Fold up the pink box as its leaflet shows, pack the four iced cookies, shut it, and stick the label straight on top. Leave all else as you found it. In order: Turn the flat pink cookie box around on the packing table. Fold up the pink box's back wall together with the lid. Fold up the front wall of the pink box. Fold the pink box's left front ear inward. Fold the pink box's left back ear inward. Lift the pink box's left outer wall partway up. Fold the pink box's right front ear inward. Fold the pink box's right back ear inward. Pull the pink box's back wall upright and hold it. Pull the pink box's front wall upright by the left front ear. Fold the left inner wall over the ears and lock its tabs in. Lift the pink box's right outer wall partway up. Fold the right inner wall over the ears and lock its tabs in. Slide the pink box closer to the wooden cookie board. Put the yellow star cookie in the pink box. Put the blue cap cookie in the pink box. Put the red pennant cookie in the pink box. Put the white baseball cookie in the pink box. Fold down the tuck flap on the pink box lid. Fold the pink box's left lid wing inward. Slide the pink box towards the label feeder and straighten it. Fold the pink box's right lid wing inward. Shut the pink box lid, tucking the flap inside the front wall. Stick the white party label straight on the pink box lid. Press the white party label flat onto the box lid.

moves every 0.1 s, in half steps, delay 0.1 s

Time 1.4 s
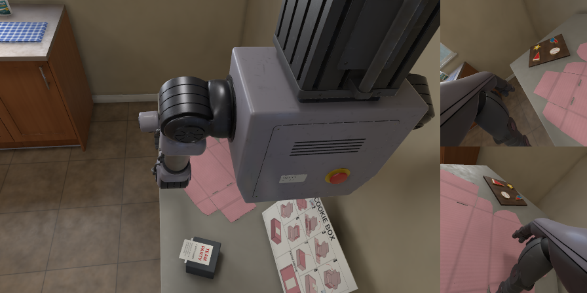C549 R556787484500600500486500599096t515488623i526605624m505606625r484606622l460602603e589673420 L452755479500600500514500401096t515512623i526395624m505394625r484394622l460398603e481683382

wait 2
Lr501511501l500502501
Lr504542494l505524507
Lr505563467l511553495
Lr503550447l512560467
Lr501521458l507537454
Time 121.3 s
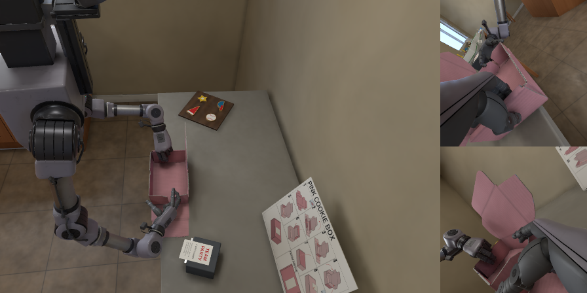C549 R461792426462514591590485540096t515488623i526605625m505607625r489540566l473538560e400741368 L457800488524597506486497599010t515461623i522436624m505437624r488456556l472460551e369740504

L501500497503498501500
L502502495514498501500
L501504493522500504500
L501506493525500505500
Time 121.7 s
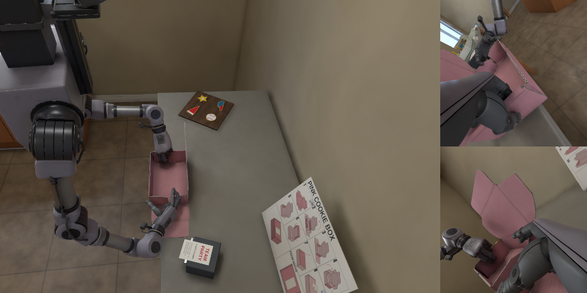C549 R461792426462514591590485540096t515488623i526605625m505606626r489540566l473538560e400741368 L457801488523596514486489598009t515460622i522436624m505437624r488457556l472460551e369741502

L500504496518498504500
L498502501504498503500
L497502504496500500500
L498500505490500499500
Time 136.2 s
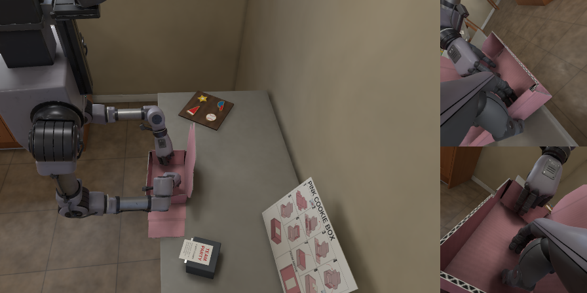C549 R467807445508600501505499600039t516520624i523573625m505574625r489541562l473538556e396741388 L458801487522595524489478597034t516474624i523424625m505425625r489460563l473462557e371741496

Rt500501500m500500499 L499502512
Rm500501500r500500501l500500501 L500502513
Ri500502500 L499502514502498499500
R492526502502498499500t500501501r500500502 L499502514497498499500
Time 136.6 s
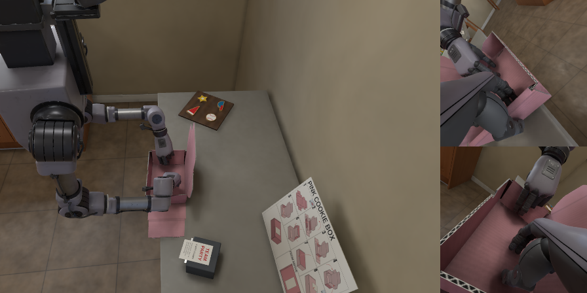C549 R467807445507600501505498600039t516519623i523572625m505574625r489541562l473538556e396741388 L458801488522595524489478597035t516474624i523423625m505424625r489460563l473462557e371741497

Rl500499501 L499500514493500499500
L499500514493500499500
Rt499501501m500499500 L499498514492500498500
Rr500500499l500500499 L498498513490500499500
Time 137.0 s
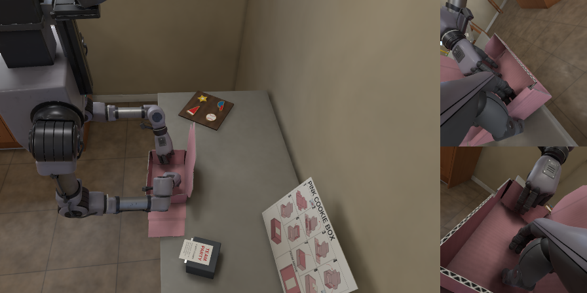C549 R467807446508600501505498600039t516521623i523574625m505574625r489541564l473538557e396741388 L458801488522596519489483598035t516474624i523423625m505424625r489459563l473462557e370741499

L499498514488500499500
Rt499500501 L498500513488498499500
Rt499499501m500501500 L498502513490498499500t500498500i500505500m500505499
Rr500500501l500500501 L497502511490500499500
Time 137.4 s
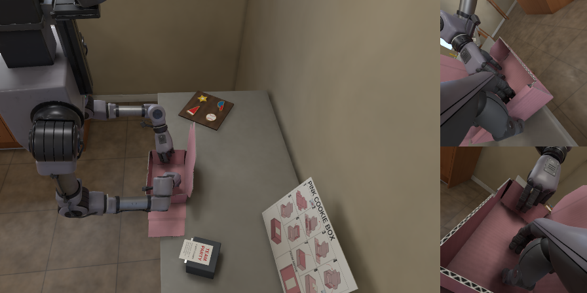C549 R467807446508600501505499600038t516521624i523574625m505573625r489541563l473538557e396741388 L459800489523597511488492599034t516474624i523424625m505426625r489459563l473462557e370741503

L497502511490500499500i500505500m500505499
L497502511
hold
L498502508498500501500
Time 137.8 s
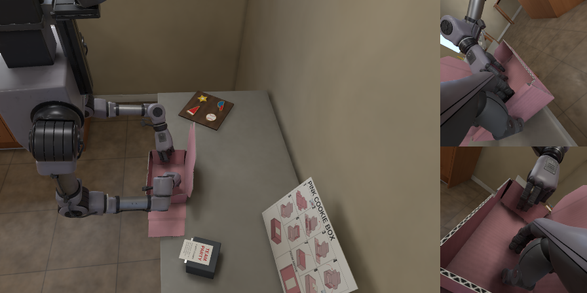C549 R467807446508600501505499600039t516521624i523574625m505574625r489541564l473538557e396741388 L459800489525597505488498599031t516472624i523426626m505427625r489459563l473462557e370740505

Rt499499501r500499501l500500501
hold
R497500504500500500500 L497500504
hold
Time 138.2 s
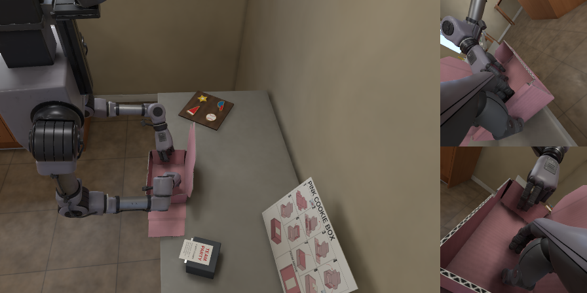C549 R467807446508600501505499600039t516521624i523574625m505574625r489540565l473538558e396741388 L459800489524597504489499599030t516472624i523426626m505428625r489459563l473462557e370740505

Lt500497499i500505499m500505499
Lt500494499
Lt500493498i500504499r500500499l500500499
Rt500499500r500500501l500500501 Lt500492498i500504499m500503499
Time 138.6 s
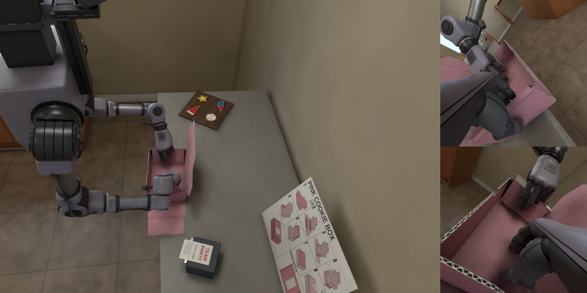C549 R467807446508600501505499600039t515520624i523574625m505574625r489540565l473538558e396741388 L458800490524597504488498599027t515472624i523430625m505431624r489460563l473462557e370740505

Rt500498500i500501500m500501500 Lt501491498i500504500m500504500
R498512496502498499500r500500501 L500502500t501490498i500505500m500505499
R494522494504498500500 L498504501t501489497i500505499m500506498r500499499
R493524492 Lt501488497i500507499m500507498l500499499
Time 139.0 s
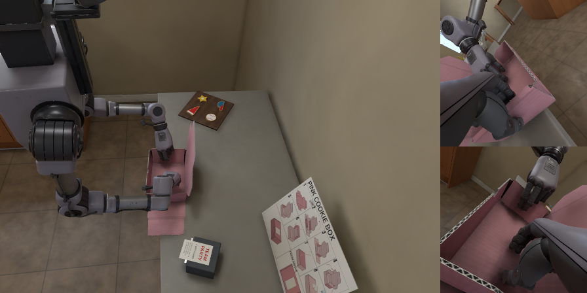C549 R467807446509600502505498600041t515519624i523575625m505575625r489540566l473538559e396741387 L458800490524597504488498599023t515470623i522431625m505433625r489460562l473462556e370740505

Lt501487496m500507498
R494524497t500497501 L497502499t501486496i500507499m500507498
Rt501496501 Lt502484495i499507498m500508497r500500499l500500499
Lt502483495i499508498
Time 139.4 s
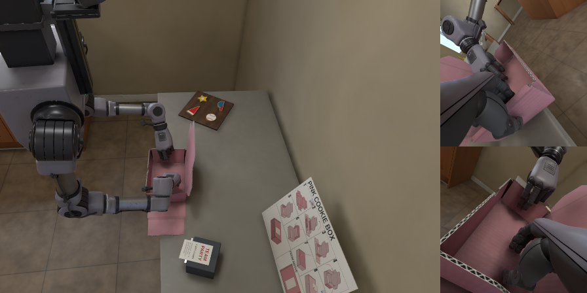C549 R467807446508600502505498600040t515520623i523575625m505575625r489540566l473538559e396741387 L458800490524597504488498599020t515469623i522433625m505434625r488459561l473461555e370740505

Rt501496502i500500501 Lt502482494m500509497
Rt501496502 L498500501t503481494i499509498
Rt501495502
L498500501t503479493i499511497m500511496r500500499l500500499
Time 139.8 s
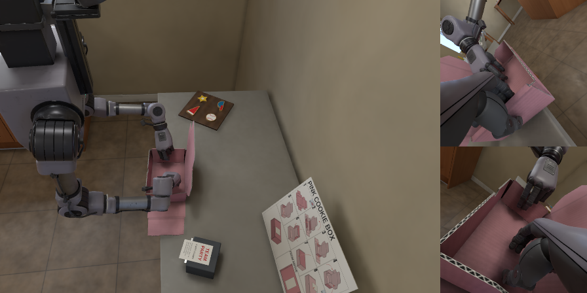C549 R467807446508600502505498600040t515520624i523575625m505575625r489540566l473538559e396741387 L458800490524597504488498599018t515467623i522434625m505435625r488459560l473461555e370740505

Lt503478492i499512496m500513495
Rt501494501 L498500501
Ri500501500 L498498501t503477491i499513496m500514495
L498498501500502500500t504476490r500499499
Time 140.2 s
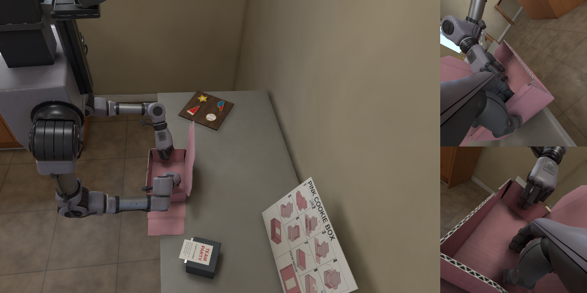C549 R467807446508600502505498600040t515520624i523575626m505575625r489540566l473538559e396741387 L458800490524597504489498599017t515466623i522434625m505435625r488459560l473461554e370740506

Rt501493502 L498498501t504475490i499514496m500515494l500499499
Ri500501500 Lt504474489i499515496m500516493
Rt501492502 L498498501t504473488i499516495
R493526495 Lt504472487m500517492r500500499
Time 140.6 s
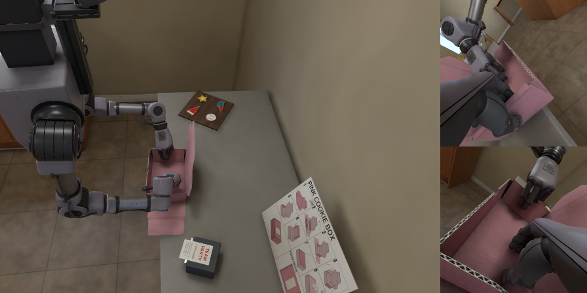C549 R467806446508600501505498600040t515520625i523575626m505575625r489540566l473538559e396741388 L458800490524597504490499599016t515466623i522435625m505435625r488458559l472461553e370740506

R493526495504498500500
Rt500491501 L497502499511500499500t504471486i499517494m500518492
L498506496522500499500t504470486m500519491l500500499
Rt500491501 L499508494527500499500t505469485i499518494r500500499
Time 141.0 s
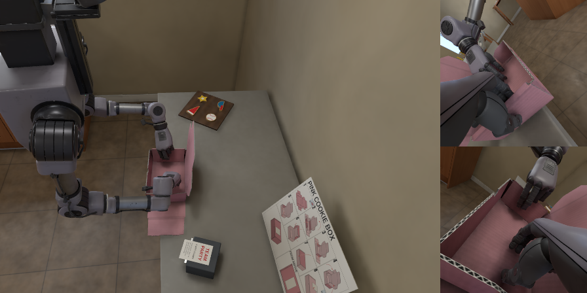C549 R467806446509600502505498600041t516520625i523576626m505575625r489540566l473538559e396741387 L458800491525597507490496599015t515465623i522435625m505436625r488458558l472461553e370740505

Rt500490500 L499512494529500498500
L496512497515500499500t505466483
L496508502497500499500t505464481i499516494m500518492
Rt500490501i500499500 L497508506488500499500
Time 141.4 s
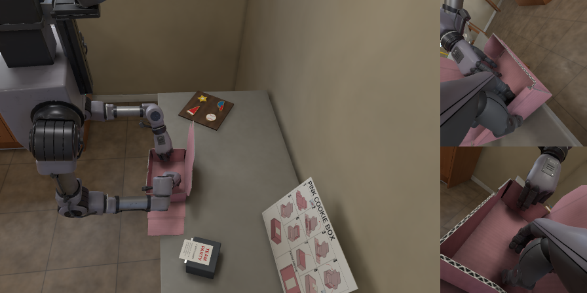C549 R467807446509600502505498600041t515519624i523575625m505575625r489540566l473538559e396741387 L458800490526594520490482598014t516467624i522438625m505438624r488458557l472461552e369741501

L497506506486498499500t505462480i499516494r500499499l500499499
L497506506484498500500t506462479i499517493m500519491
L498504505484500500500
L497504504484500500500t506464480i499519493m500521490
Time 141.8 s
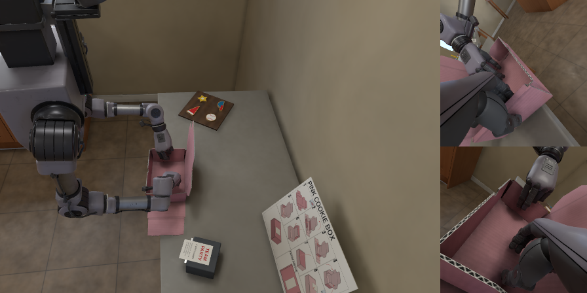C549 R467807446509600502505498600042t515519624i523575625m505575625r489540566l473538559e396741387 L458800491527596509489494599013t515464623i522436625m505437625r488457556l472460551e369740505

Rt500490502 L497502504483500498500
L497502504483500498500
L497500504483500498500
Rt499489501 L497500504483500498500t507466482i498521492m500522488
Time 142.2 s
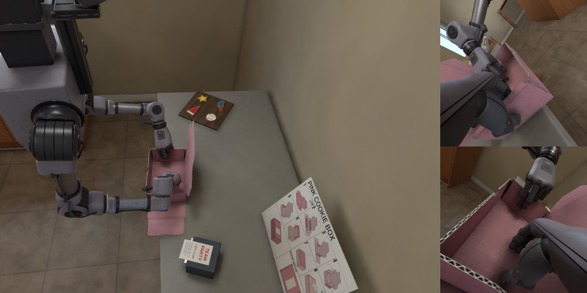C549 R467807446509600502505498600041t515519624i523575625m505575625r489540566l473538559e396741387 L458800491528596497490506599012t514463622i522436625m505436626r488457556l472460551e369739508

Rt499489501 L497500504483500498500
L498498505483498498500
L498498505483498498500
L498498505488500499500
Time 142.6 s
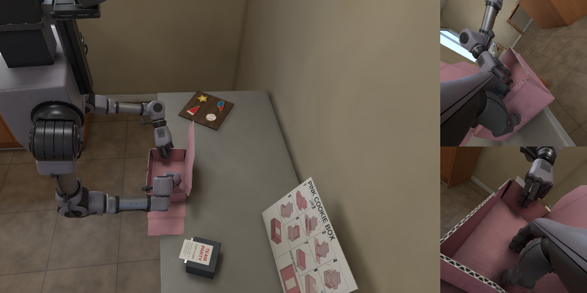C549 R467807446509600502505498600041t515520624i523575625m505575625r489540566l473538559e396741387 L458800491530595487490517598011t514462622i522436625m505436626r488456557l472460551e370739510

L497498504494500501500
Rt499488501
Lt507467482m500523487
Lt504481493i499507499m500511495
Lt504482496i499517494m500517492
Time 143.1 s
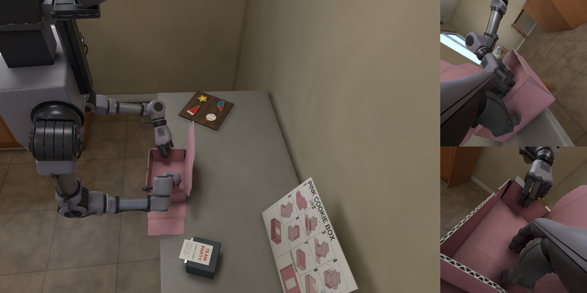C549 R467807446509600502505498600040t515520624i523575625m505575625r489540566l473538559e396741388 L458800491530594482490522597011t515462622i522436625m505436626r488456557l472460551e371739511

hold
Rt499488501 Lt503483495m500517492
Lt503483495
hold
Lt503483495m500516493
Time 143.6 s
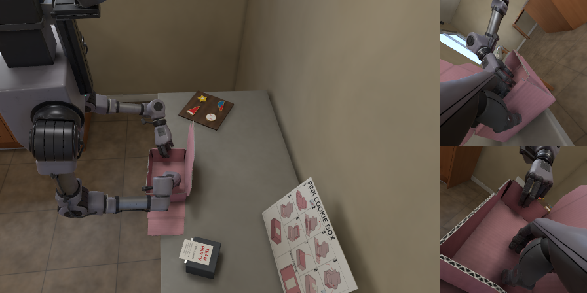C549 R467807446509600502505498600041t515519624i523575625m505575625r489540566l473538559e396741388 L458800492530594482490522597012t515463624i522436626m505436626r488457556l472460551e371739511

hold
Rt499487501
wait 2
L500504500510498497500
L498506496522498495500
L497508495528500494500
Rt500487500 L498510496529500495500
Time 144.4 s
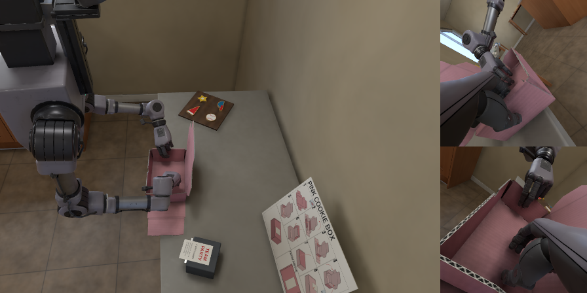C549 R467807446509600502505498600041t515519624i523575625m505575625r489540566l473538559e396741388 L458800491532594489490515598012t515463625i522436625m505436626r488457556l472460551e369739509

L498510496528500496500
L498512496528500496500
L496516497529500495500
Ri500501500 L496516497527500495500
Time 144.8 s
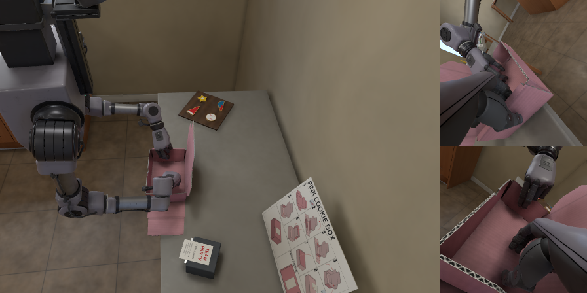C549 R467807446509600502505497600042t515518623i523574625m505575625r489540566l473538559e396741387 L458800491535593508490495599011t515464625i522438624m505439625r488457556l472460551e365739505

Rt500489502 L497514504510498497500t502482494m500513494
L498514508492500498500t502482495m500513494
L497512511485500497500
L497510511485500497500t501482496m500513494
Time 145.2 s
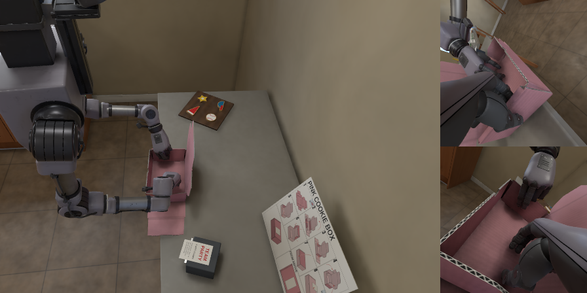C549 R467807446509600502505497600041t515520624i523575625m505575625r489540566l473538559e396741387 L458800490538591513489490599011t515466626i522440624m505441624r488457556l472460551e363739503

L498510513484500500500t501483496m500514493
L498510513483500498500
L498508513483500498500
L496508514481500499500
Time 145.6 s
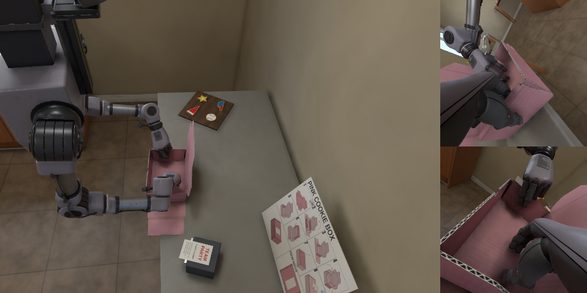C549 R467807446509600502505498600040t516520624i523575625m505575625r489540566l473538559e396741387 L458800491540592501489503599010t515465626i522440624m505440624r488457556l472460551e364739506

Rt499486501 L498508513481500499500
L498506513483500498500
L498506513483500498500
L498506513483500498500
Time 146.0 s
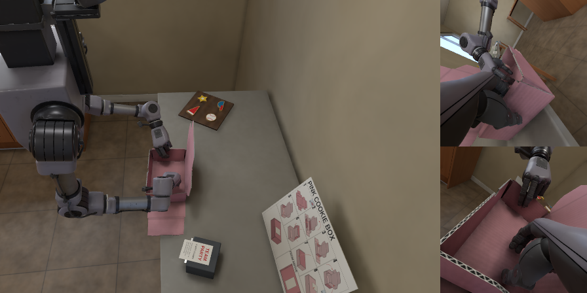C549 R467807446509600502505498600040t515520624i523575625m505575625r489540566l473538559e396741387 L458800491541591488490518598011t514464626i522439624m505438625r488457556l472460551e365739509

L498504513490498499500
Rt499486501 L499504510497498499500
hold
Rt499485501
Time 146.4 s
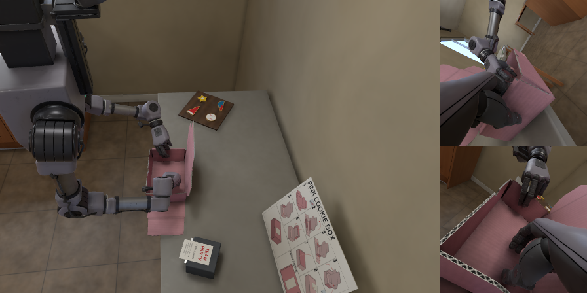C549 R467807446509600502505498600040t515520624i523575625m505575625r489540566l473538559e396741387 L458800492542589481490526596011t513463626i522438625m505437626r488457556l472460551e366739510

Lt500503500i500497500m500498500
Lt496521499i501491499m500494500
Lt495526500i501492499m500494500
Lt495529499i501493499m500498499
Lt497521498i500498499m500505498
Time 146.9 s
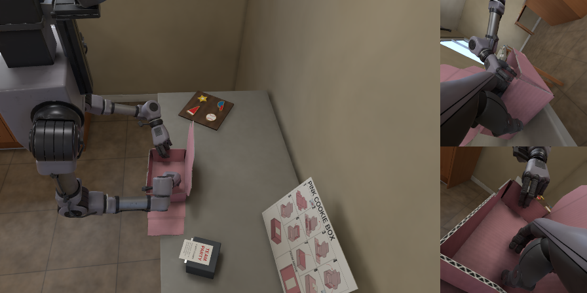C549 R467807446509600502505498600042t515519624i523575625m505575625r489540566l473538559e396741388 L458800492542589481490526596035t510479626i523429624m505429627r488457556l472460551e366738510

Lt499509498i500504500m500511497
Lt500501500i499506501m500513498
Rt500487502 Lt500498500m500511498
Lm500508498
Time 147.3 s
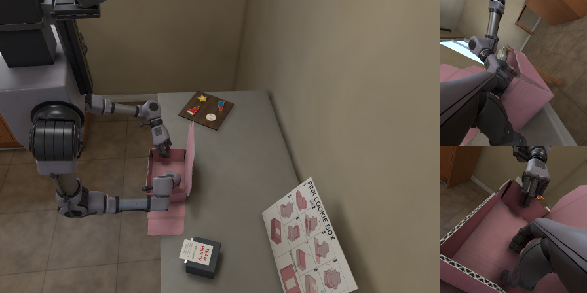C549 R467807446509600502505498600042t515519624i523575625m505575625r489540566l473538559e396741388 L458800493542589481490526596051t508497624i523430624m505432626r488457556l472460551e366738510

Lm500507497
hold
Li500501500
hold
L497502499i500502499
Rt499486500 L497498490510500501500
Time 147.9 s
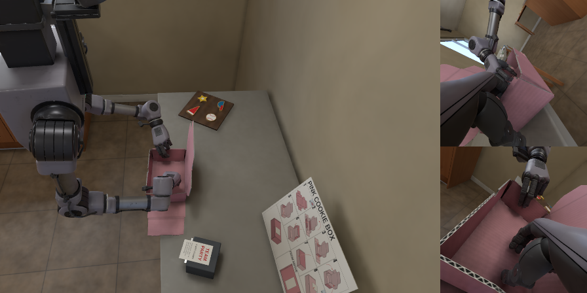C549 R467806446509600502505498600041t515519625i523575625m505575625r489540566l473538559e396741388 L458800492542589481490526596048t508495624i522433625m505433626r488457556l472460551e366738510

L498492480519500501500i500502499m500507497
Rt499487500 L500488475522500499500i500501500
L499486473524500498500i500499500
L499486473525498500500i500499501m500504499
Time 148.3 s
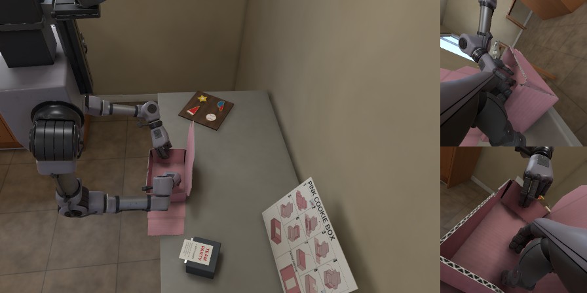C549 R467807446509600502505498600042t515518624i523575625m505575625r489540566l473538559e396741388 L458798489542590493490513599045t508495624i522434624m505437624r488457556l472460551e364739507

Rt499488501 L498490476521498500500
L499494482512500501500
L498498492
Rt499489501
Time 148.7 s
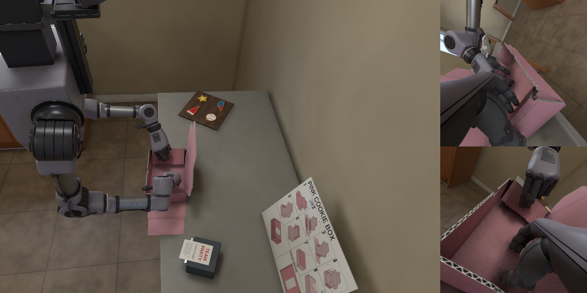C549 R467807446509600502505498600042t515518624i523575625m505575625r489540566l473538559e396741388 L458796486542590505489500599044t508495624i522433625m505440624r488457556l472460551e362739502

hold
hold
hold
L498502496
hold
Rt500490501 L496502497
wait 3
Li500499500m500491498r500501507l500501507
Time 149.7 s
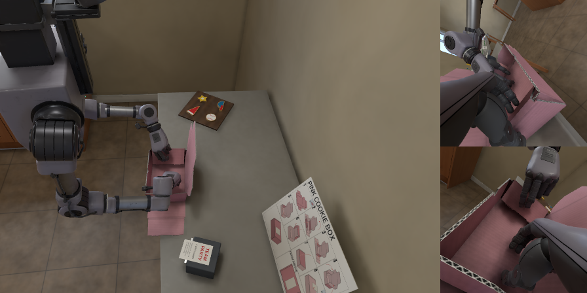C549 R467807446509600502505498600042t515519624i523575625m505575625r489540566l473538559e396741388 L458796486542591504489500599044t508495624i522433625m505440624r488457556l472460551e361739501

Lr500501508
Rt500491502 Lm500491498r500500508l500501507
Li500500501m500495501r500499509l500499508
Lm500499502r500499509l500499508
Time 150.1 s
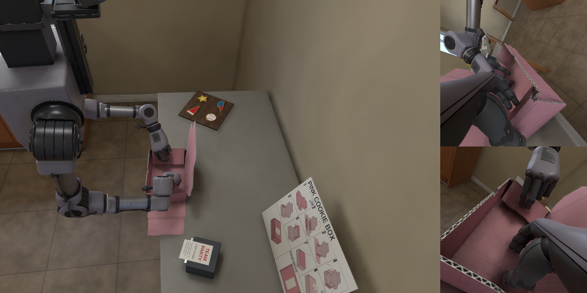C549 R467807446509600502505498600042t515519624i523575625m505575625r489540566l473538559e396741387 L458796486542591504489500599048t508495624i522432625m505432622r488458564l473461558e361739501

Lr500498509l500498508
Rt499490501 Lr500497509l500497508
Lm500501500r500496509l499497508
Li500501499r500495509l499496508
